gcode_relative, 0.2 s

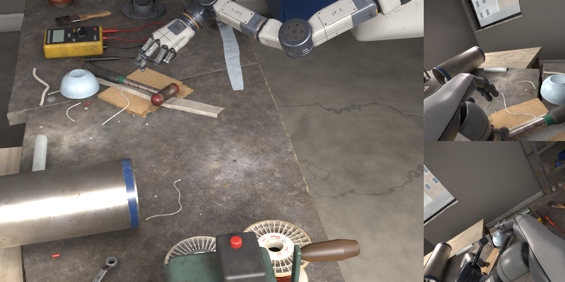R 475 -88 297, 43 85 -31, 89 -45 3, 96, tips 15 -12 123, 21 106 124, 4 106 125, -13 107 122, -28 104 102. L 661 95 104, 49 1 -87, -60 -72 -35, 56, tips 15 -12 124, 24 -82 125, 6 -82 126, -10 -41 66, -21 -40 59. Camera 714 1622 1000, -11 -79 -60, -99 14 0

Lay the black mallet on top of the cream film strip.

T2 G91 G1 X-22.6 Y26.1 Z25.5 A0.0 B0.0 C0.0 S68.8
T2 M100 (thumb) -0.1 4.4 0.1
T2 M100 (index) 0.0 -4.5 0.1
T2 M100 (middle) -0.6 -4.5 0.0
T2 M100 (ring) 0.0 1.0 -0.2
T2 M100 (little) -0.4 1.1 0.8
